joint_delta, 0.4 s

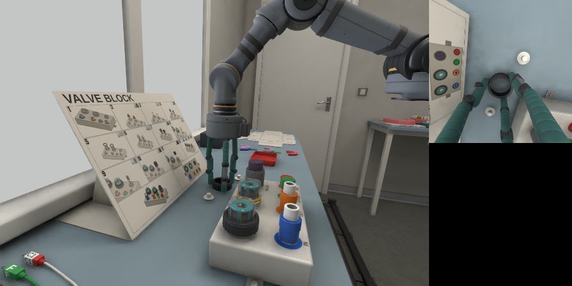R joints 23 -27 57 85 -11 44 -150, 634 -30 18, -1 0 -100, -61 -80 0, 57. Torso joints 773. Camera 496 542 269, 27 -94 -22, -96 -28 3

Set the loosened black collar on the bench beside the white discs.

R498502505496498501502513
